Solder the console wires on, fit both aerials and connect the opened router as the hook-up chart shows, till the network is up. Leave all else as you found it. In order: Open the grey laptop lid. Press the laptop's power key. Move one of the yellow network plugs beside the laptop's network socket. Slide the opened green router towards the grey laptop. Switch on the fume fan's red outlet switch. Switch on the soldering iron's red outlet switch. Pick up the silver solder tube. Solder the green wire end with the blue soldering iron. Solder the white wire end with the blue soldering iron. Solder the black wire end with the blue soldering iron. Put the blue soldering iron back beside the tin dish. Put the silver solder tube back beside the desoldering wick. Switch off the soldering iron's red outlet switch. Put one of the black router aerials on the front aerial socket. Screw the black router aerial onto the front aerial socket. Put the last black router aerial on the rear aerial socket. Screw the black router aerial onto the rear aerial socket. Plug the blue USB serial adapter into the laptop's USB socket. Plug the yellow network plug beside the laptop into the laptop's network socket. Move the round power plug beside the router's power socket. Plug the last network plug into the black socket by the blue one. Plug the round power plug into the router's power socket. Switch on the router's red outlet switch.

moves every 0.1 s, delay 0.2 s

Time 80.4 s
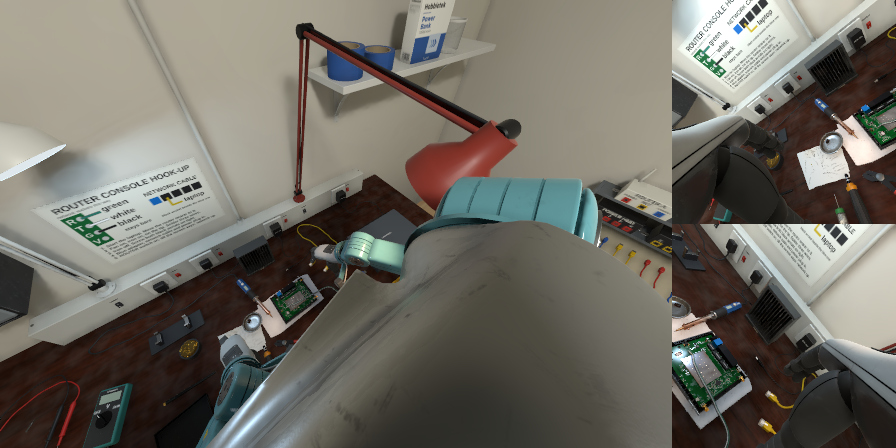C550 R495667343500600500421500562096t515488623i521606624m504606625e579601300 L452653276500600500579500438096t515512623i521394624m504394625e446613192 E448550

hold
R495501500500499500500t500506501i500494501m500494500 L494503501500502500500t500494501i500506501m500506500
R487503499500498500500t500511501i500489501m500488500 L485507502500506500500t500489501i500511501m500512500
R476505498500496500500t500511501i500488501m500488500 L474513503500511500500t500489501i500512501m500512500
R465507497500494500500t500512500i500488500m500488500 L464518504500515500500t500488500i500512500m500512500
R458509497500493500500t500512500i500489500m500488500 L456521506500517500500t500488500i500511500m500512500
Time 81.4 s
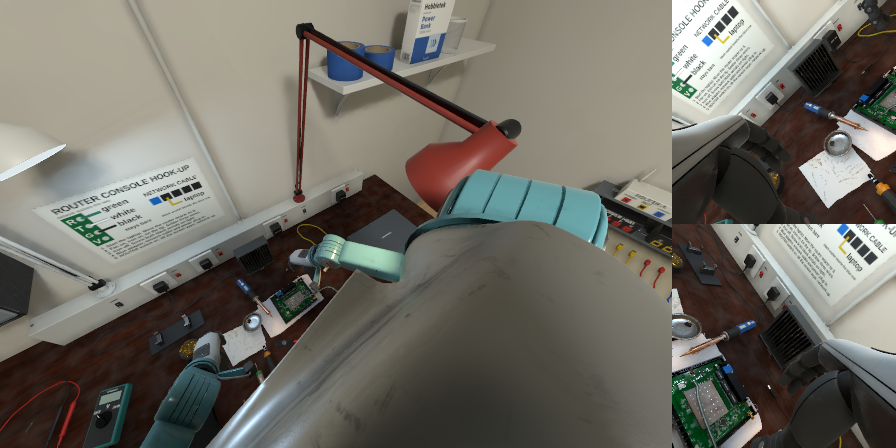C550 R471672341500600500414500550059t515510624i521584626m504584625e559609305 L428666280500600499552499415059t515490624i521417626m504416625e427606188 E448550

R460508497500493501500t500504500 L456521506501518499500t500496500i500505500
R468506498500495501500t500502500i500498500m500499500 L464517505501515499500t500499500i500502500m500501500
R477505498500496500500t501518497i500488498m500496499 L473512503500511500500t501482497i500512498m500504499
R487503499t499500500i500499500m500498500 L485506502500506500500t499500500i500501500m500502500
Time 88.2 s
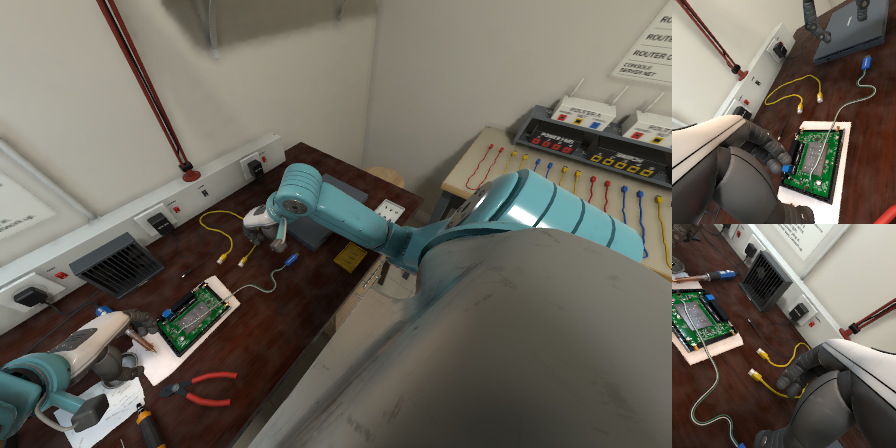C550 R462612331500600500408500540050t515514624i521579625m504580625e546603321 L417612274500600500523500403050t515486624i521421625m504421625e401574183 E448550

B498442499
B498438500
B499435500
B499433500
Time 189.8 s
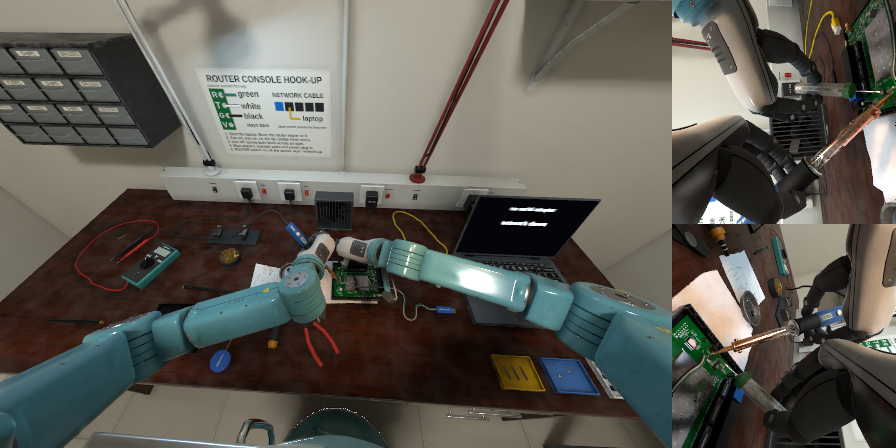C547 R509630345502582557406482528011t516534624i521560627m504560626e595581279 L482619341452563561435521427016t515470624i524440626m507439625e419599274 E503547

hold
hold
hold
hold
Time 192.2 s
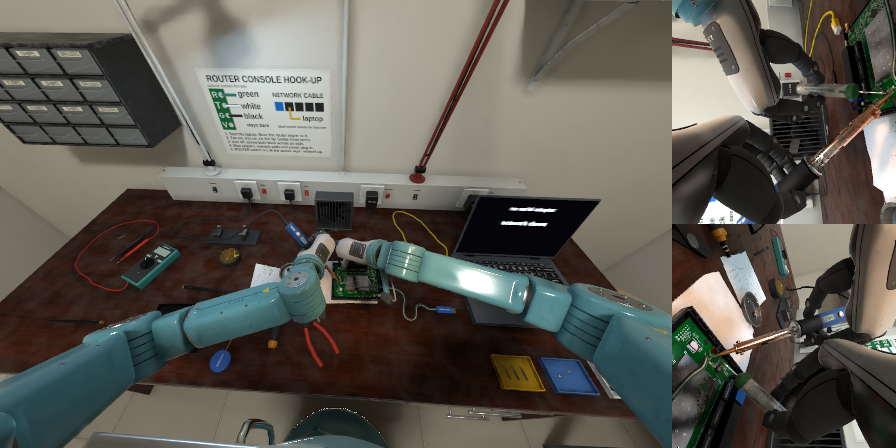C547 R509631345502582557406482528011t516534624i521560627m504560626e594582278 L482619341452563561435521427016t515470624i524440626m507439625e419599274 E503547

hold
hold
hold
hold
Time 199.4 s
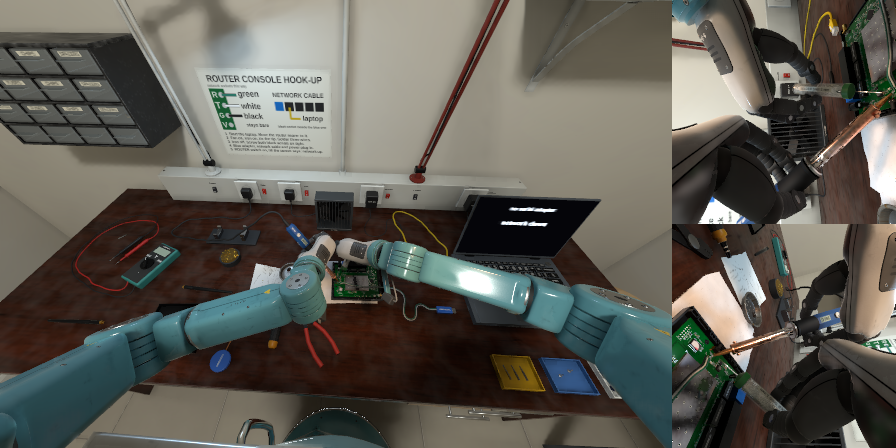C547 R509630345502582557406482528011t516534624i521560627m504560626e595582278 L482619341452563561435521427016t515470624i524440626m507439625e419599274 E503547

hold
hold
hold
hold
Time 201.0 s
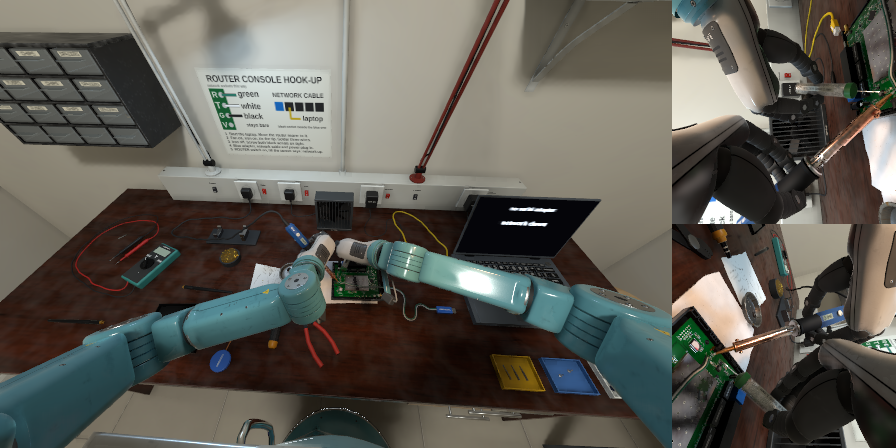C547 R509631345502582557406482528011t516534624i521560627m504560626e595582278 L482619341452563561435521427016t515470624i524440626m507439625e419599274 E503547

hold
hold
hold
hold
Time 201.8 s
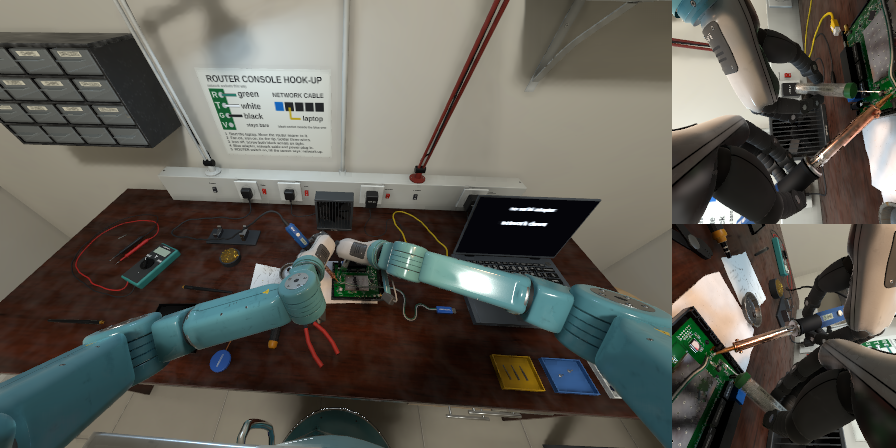C547 R509631345502582557406482528011t516534624i521560627m504560626e595582278 L482619341452563561435521427016t515470624i524440626m507439625e419599274 E503547

R497502496
R498502497
hold
R500500500
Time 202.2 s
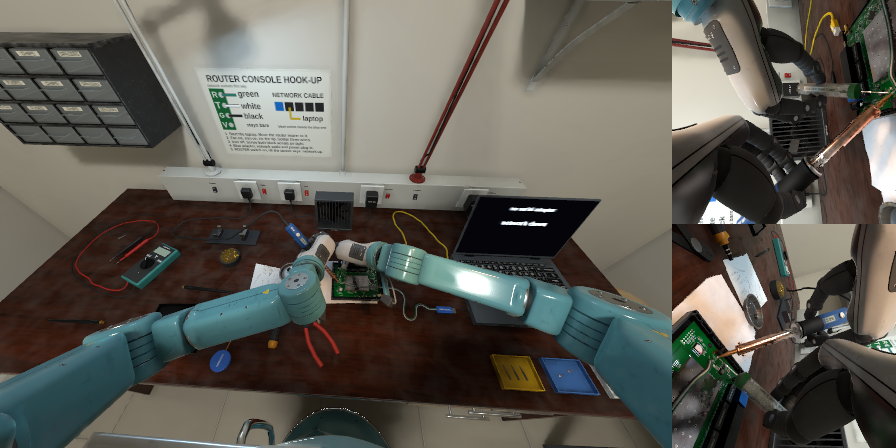C547 R508631343502582557406482528011t516534624i521560627m504560626e594583278 L482619341452563561435521427016t515470624i524440626m507438625e419599274 E503547

R501499501
R501498502
R502500503 L501501500
R502501503 L501503500
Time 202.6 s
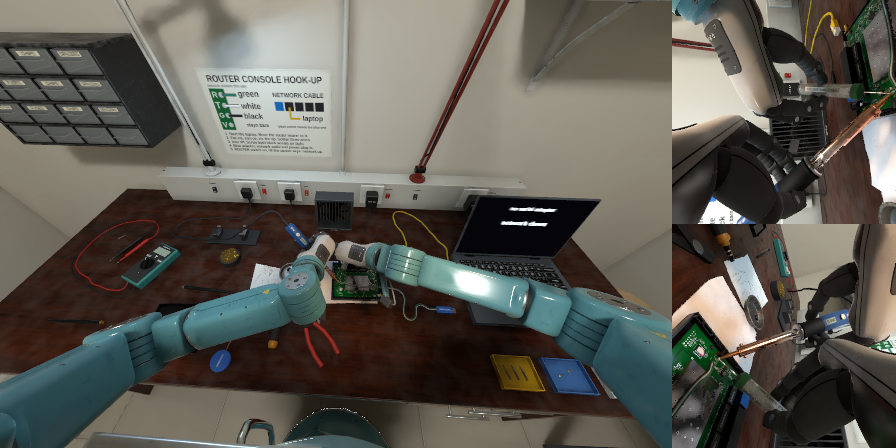C547 R509631343501582557406482528011t516534624i521560627m504560626e594583278 L482619341452563561435521427016t515470624i524440626m507439625e419599274 E503547

hold
hold
R500500500
hold
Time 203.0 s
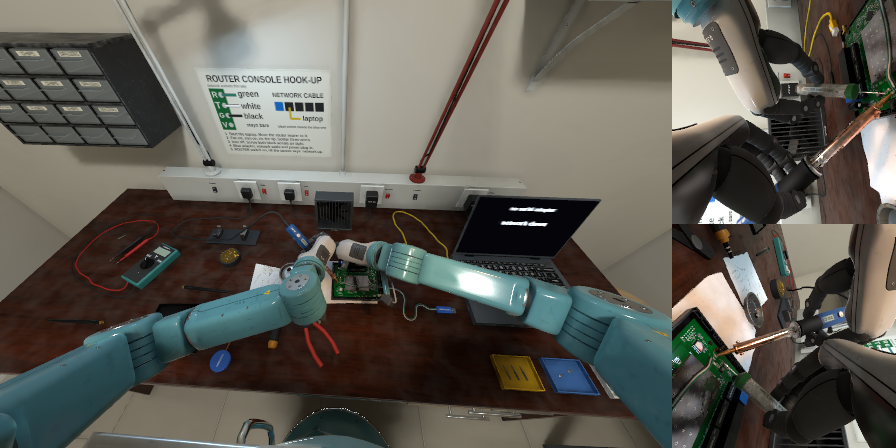C547 R509631344502582557406482528011t516534624i521560627m504560626e594583278 L482620341452563561435521427016t515470624i524440626m507439625e419599274 E503547

hold
R500501499
L500500499
hold
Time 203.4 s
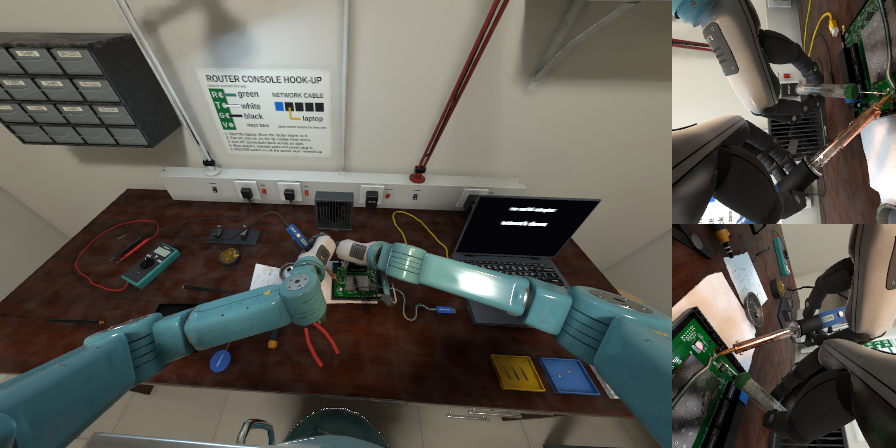C547 R509632344502582557406482528011t516534624i521560627m504560626e594583278 L482620341452563561435521427016t515470624i524440626m507439625e419599274 E503547

hold
hold
hold
hold
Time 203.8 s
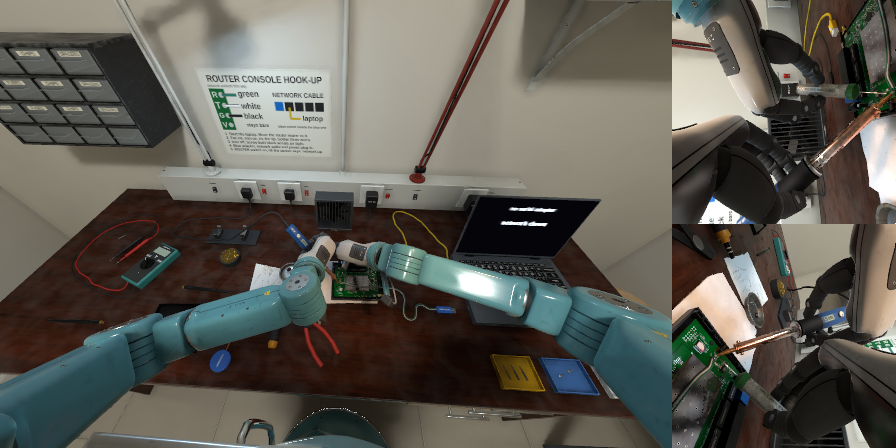C547 R509632344502582557406482528011t516534624i521560627m504560626e594583278 L482620340452563561435521427016t515470624i524440626m507439625e419599274 E503547

hold
hold
hold
hold
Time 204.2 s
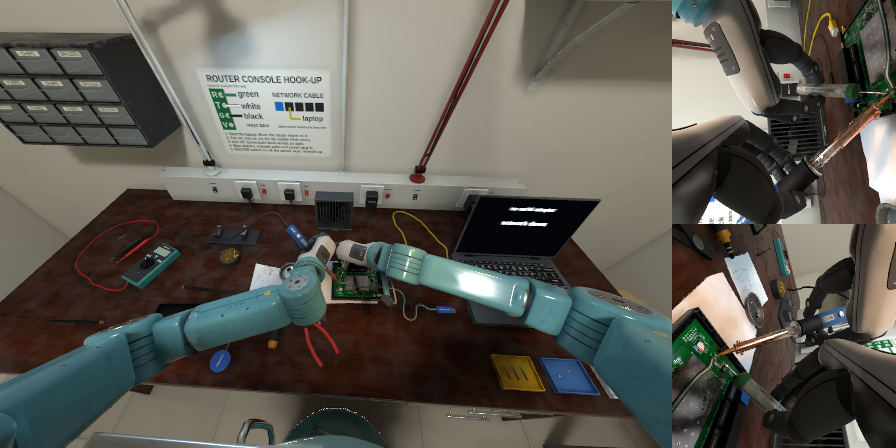C547 R509632344502582557406482528011t516534624i521560627m504560626e594583278 L482620340452563561435521427016t515470624i524440626m507439625e419599274 E503547

L500500500
hold
hold
R501499500
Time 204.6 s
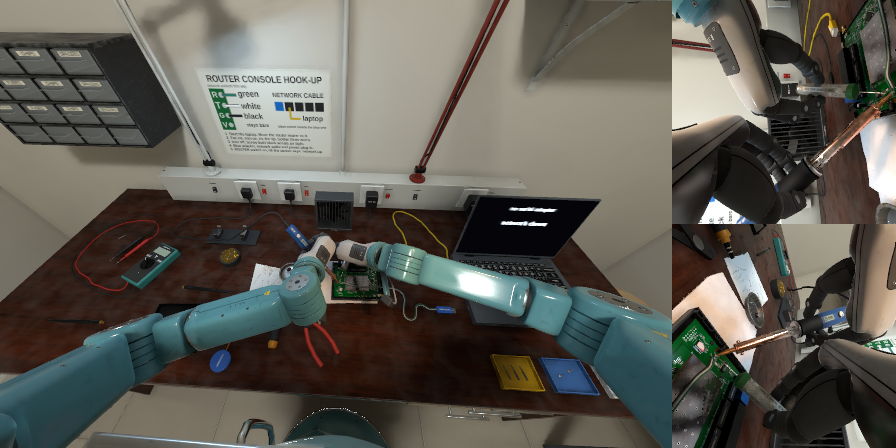C547 R509632344502582557406482528011t516534624i521560627m504560626e594583278 L482620340452563561435521427016t515470624i524440626m507439625e419599274 E503547

R501498500
R501497500
R500497499 L499499500
L498498500
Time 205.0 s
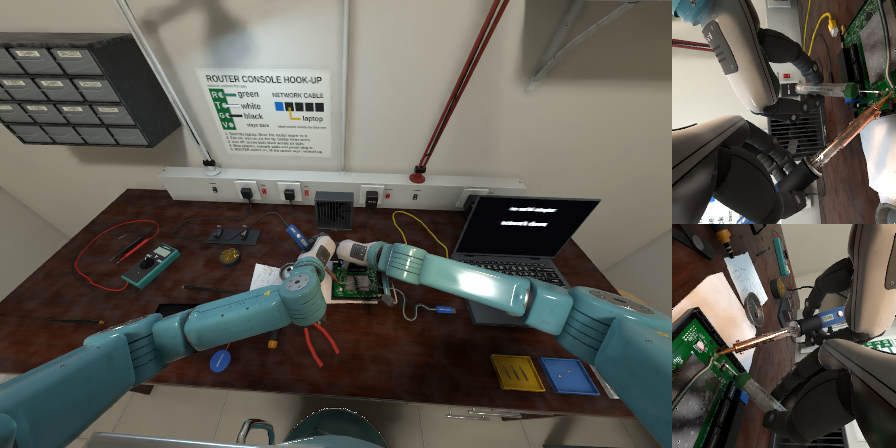C547 R509631344502582557406482528011t516534624i521560627m504560626e595582278 L482620340452563561435521427016t515470624i524440626m507439625e419599274 E503547

L498497500
L500497499
L501498498
hold
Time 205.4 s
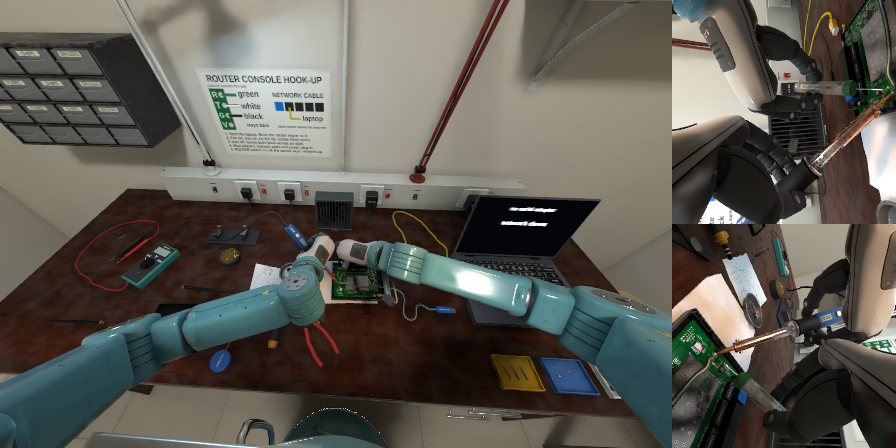C547 R509631344502582557406482528011t516534624i521560627m504560626e595582278 L481619340452563561435521427016t515470624i524440626m507439625e419599274 E503547

hold
hold
hold
hold
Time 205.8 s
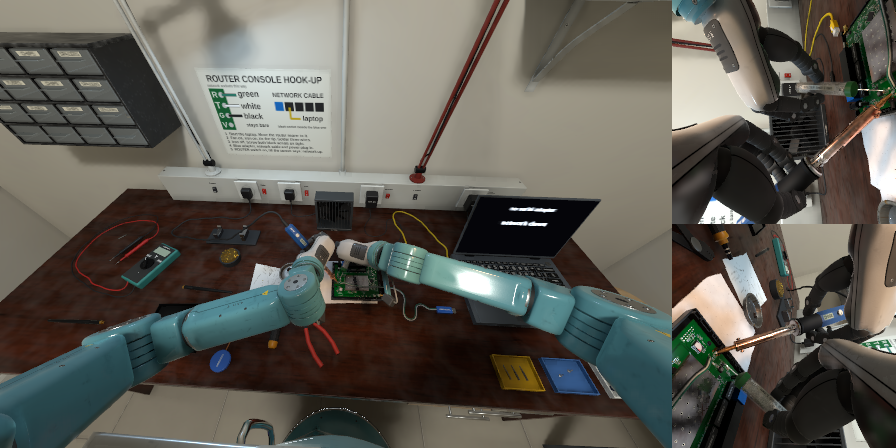C547 R509631344502582557406482528011t516534624i521560627m504560626e595582278 L481619340452563561435521427016t515470624i524440626m507439625e419599274 E503547

hold
hold
hold
hold
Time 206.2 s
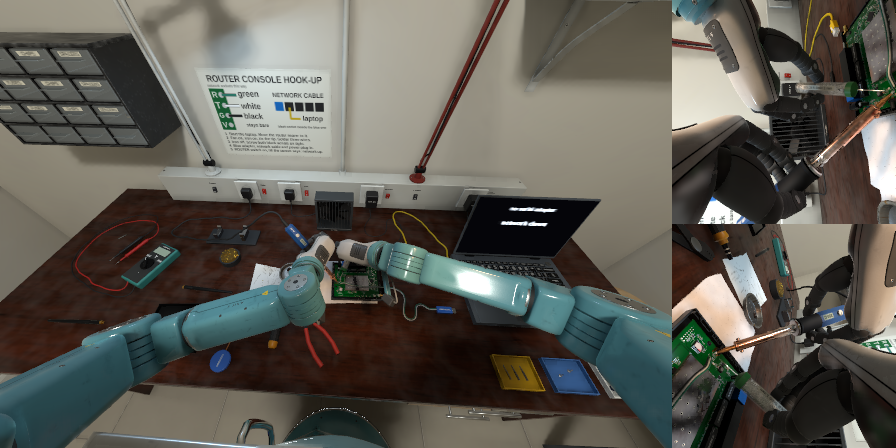C547 R509631344502582557406482528011t516534624i521560627m504560626e595582278 L481619340452563561435521427016t515470624i524440626m507439625e419599274 E503547

hold
hold
hold
hold
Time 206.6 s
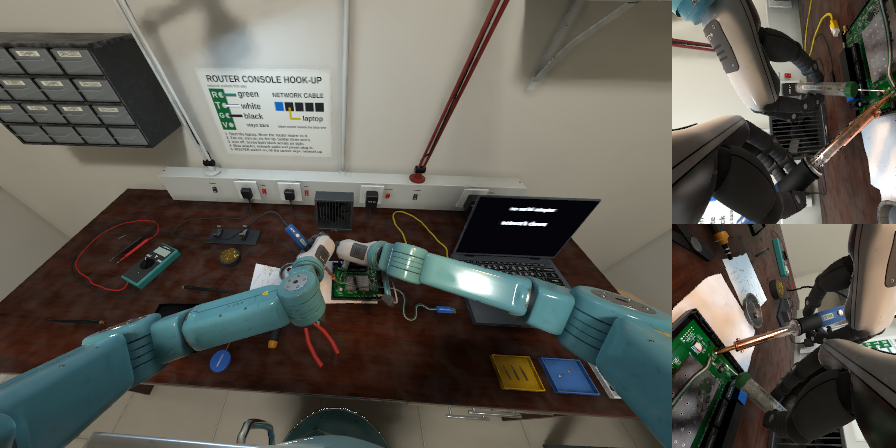C547 R509631344502582557406482528011t516534624i521560627m504560626e595582278 L481619340452563561435521427016t515470624i524440626m507439625e419599274 E503547

hold
hold
hold
hold
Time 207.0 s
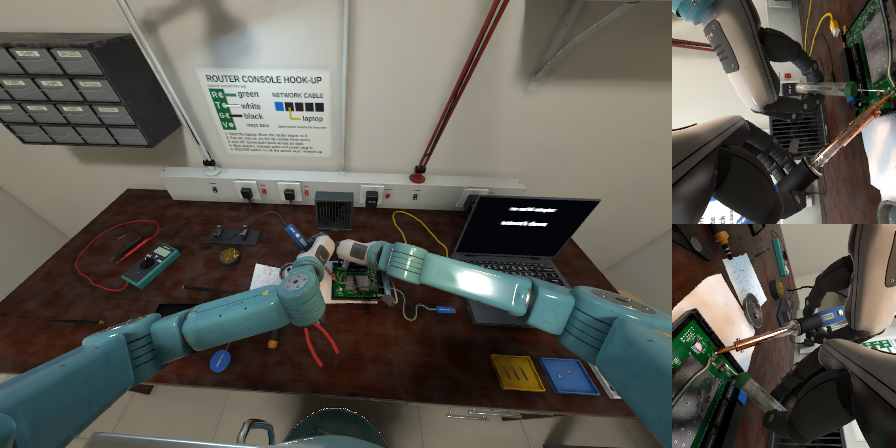C547 R509631344502582557406482528011t516534624i521560627m504560626e595582278 L481619340452563561435521427016t515470624i524440626m507439625e419599274 E503547

hold
hold
hold
hold
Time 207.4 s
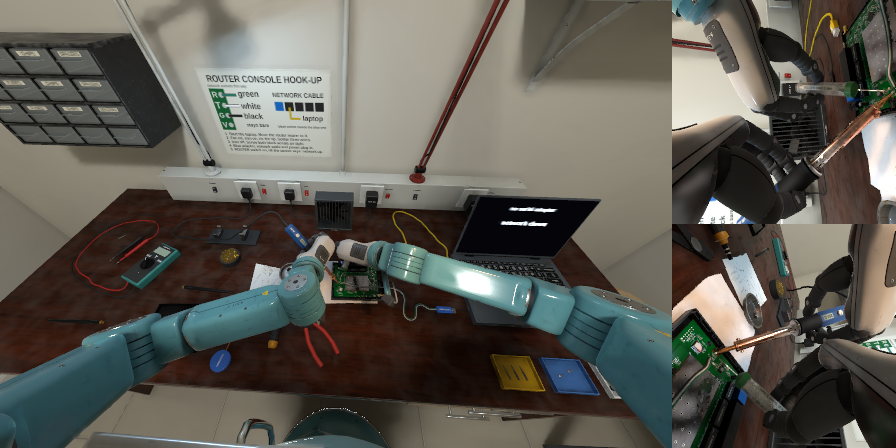C547 R509631344502582557406482528011t516534624i521560627m504560626e595582278 L481619340452563561435521427016t515470624i524440626m507439625e419599274 E503547

hold
R499499501 L501500501
R499499502 L501500502
R500499502
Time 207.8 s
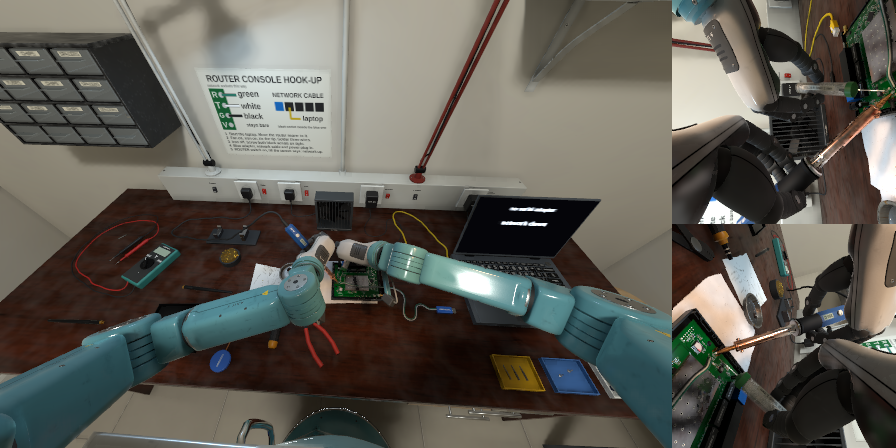C547 R509631344502582557406482528011t516534624i521560627m504560626e595582278 L481619340452563561435521427016t515470624i524440626m507439625e419599274 E503547

hold
R500500500
hold
hold
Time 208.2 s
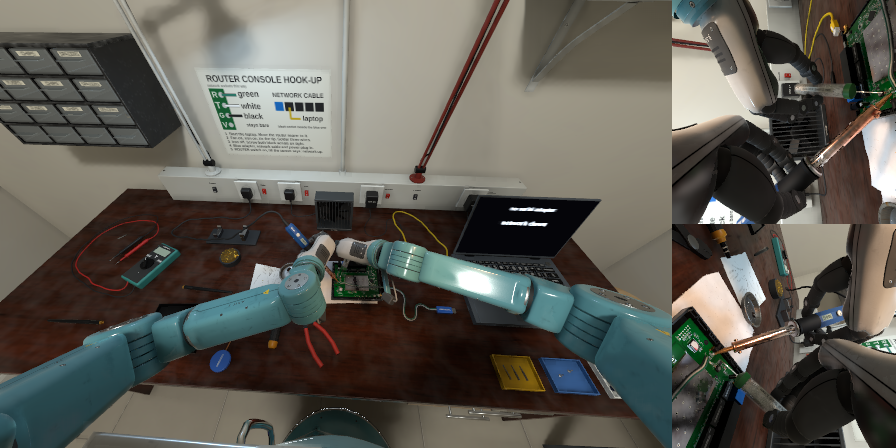C547 R509630345502582557406482528011t516534624i521560627m504560626e595582278 L482619340452563561435521427016t515470624i524440626m507439625e419599274 E503547

hold
hold
R500501498
R499503496
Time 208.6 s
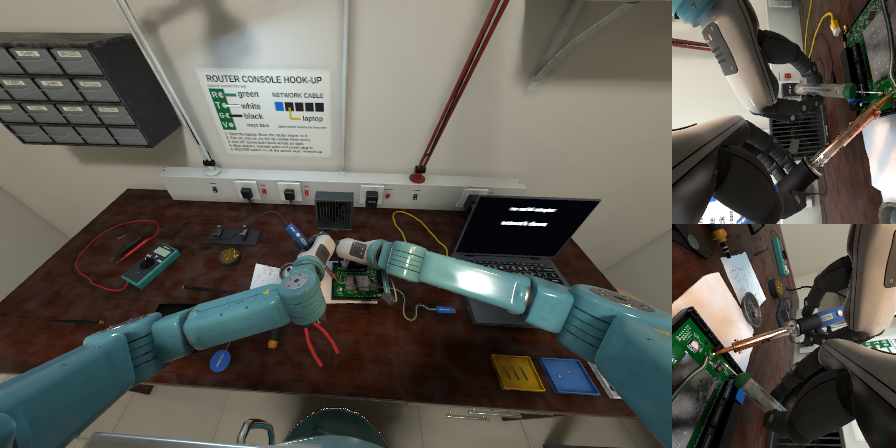C547 R509630345502582557406482528011t516534624i521560627m504560626e595582278 L482619340452563561435521427016t515470624i524440626m507439625e419599274 E503547

R499503496
R499502498
R500500500
R501499502
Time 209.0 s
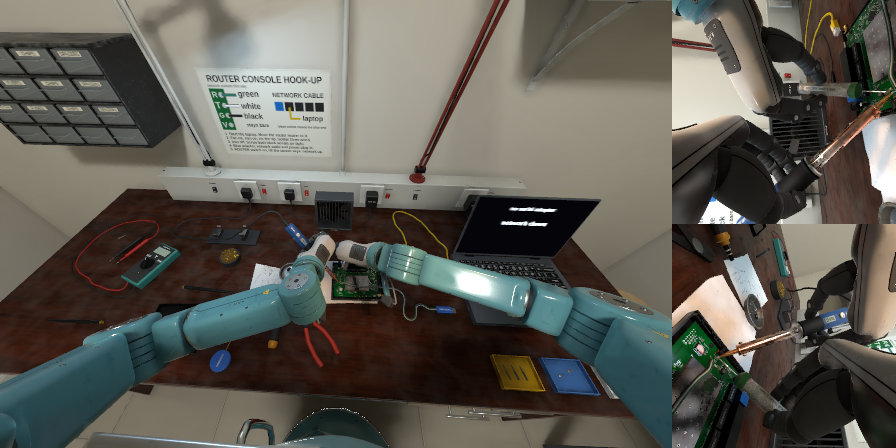C547 R509631343502582557406482528011t516534624i521560627m504560626e594583277 L482619340452563561435521427016t515470624i524440626m507439625e419599274 E503547

R501499503 L500501501
R501501503 L500502501
L500502501
hold
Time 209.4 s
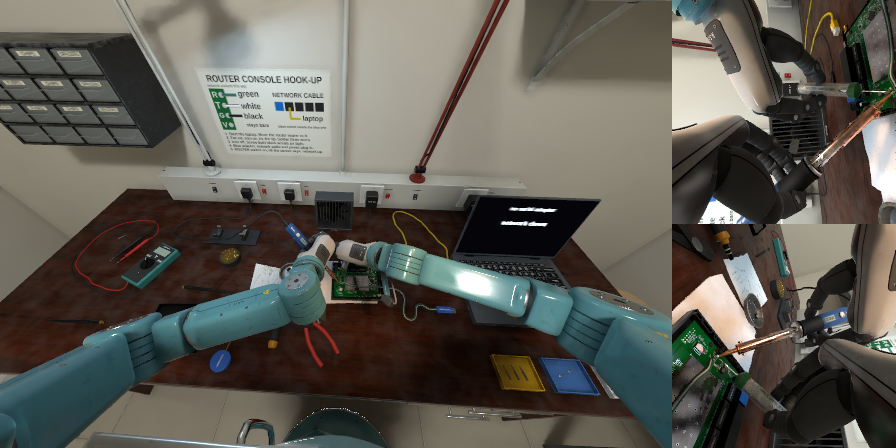C547 R509631344502582557406482528011t516534624i521560627m504560626e594583278 L482619341452563561435521427016t515470624i524440626m507439625e419599274 E503547

hold
hold
R500500499 L500500499
L501500498
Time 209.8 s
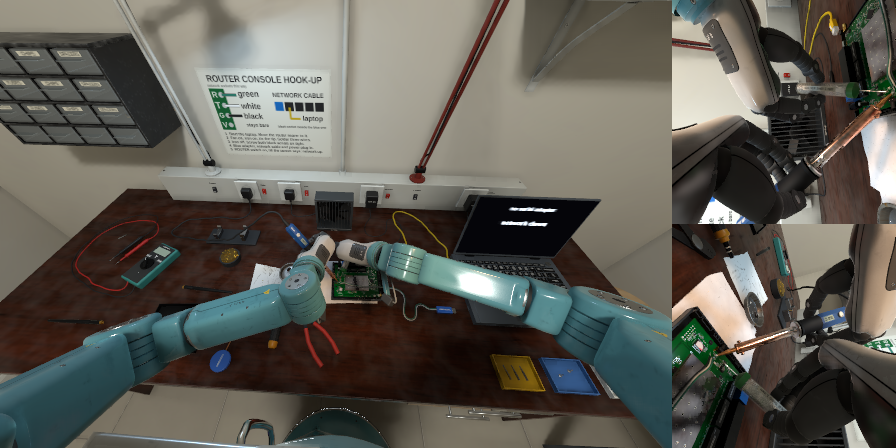C547 R509632344502582557406482528011t516534624i521560627m504560626e594583278 L482620341452563561435521427016t515470624i524440626m507439625e419599274 E503547

R501500499
L501500499
hold
hold
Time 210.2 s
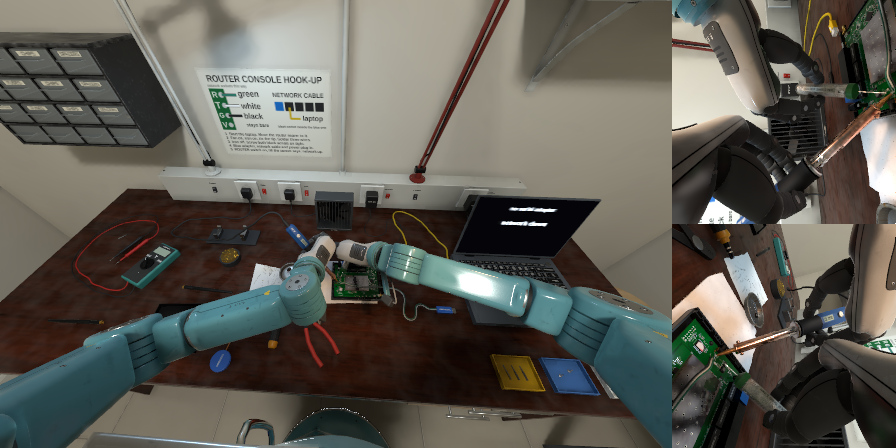C547 R509632344502582557406482528011t516534624i521560627m504560626e595583278 L482620340452563561435521427016t515470624i524440626m507439625e419599274 E503547

hold
hold
L500500500
hold
